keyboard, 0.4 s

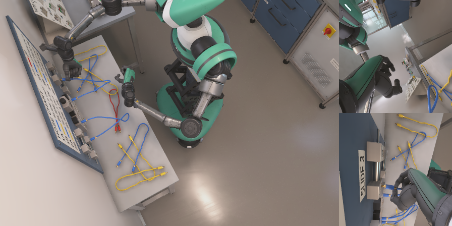R -533 1175 634, -8 61 -79, 0 79 61, 0, tips 18 36 106, 19 52 107, 7 46 62, -11 44 55, -22 42 51. L -295 1225 721, -74 29 61, -63 1 -77, 14, tips 17 -26 107, 18 -67 108, 6 -44 74, -10 -40 66, -22 -39 59. Base. Camera 2209, -2 93 36, 100 2 0

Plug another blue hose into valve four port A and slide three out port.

R> a5 r4 w3 thumb 0 4 -2 index 1 -3 -3
